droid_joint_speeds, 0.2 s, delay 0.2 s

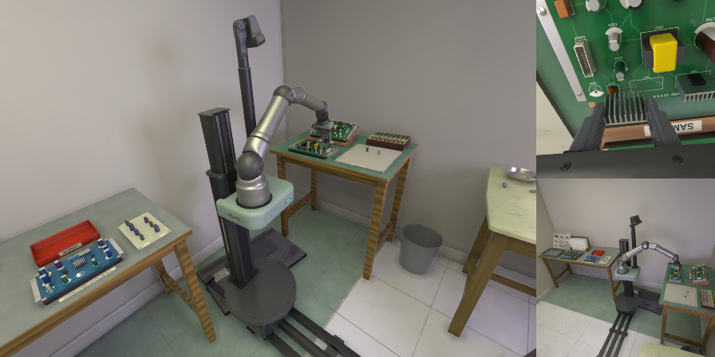R joints -97 49 -12 67 9 47 3, 47 718 74, 4 30 -95, -99 13 0, 43. Torso joints 466. Base. Camera 676 -655 607, -56 68 -47, 79 60 -8

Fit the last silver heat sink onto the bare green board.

[0.00, 0.08, 0.02, -0.07, -0.01, 0.00, -0.03, 0.70, 0.000, 0.000, 0.000, 0.00]
